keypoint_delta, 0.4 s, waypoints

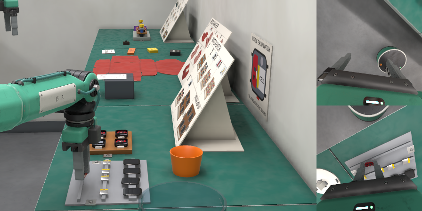R -177 493 1065, 0 100 1, 20 -1 98, 27. L -578 295 1951, 0 100 0, 47 0 -88, 110. Base. Camera 537, 0 30 96, 100 0 0

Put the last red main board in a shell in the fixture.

R506495621474500519521500479 L501501501
